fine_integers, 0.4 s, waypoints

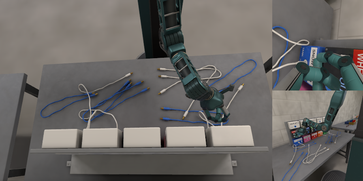R 534 225 926, 60 46 -66, 80 -35 48, 11, tips 0 29 106, 6 3 150, -5 3 149. Base. Camera 685 -52 1799, -33 -10 -94, 2 99 -11
53434,22513,92628,22213,17766,12882,1149,0,2946,10644,573,331,14964,-524,302,14931,0,0,0

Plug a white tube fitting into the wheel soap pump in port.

53418,22500,92609,22218,17760,12872,3413,0,2934,10636,2073,1131,15264,-2024,1202,15231,7,0,-2
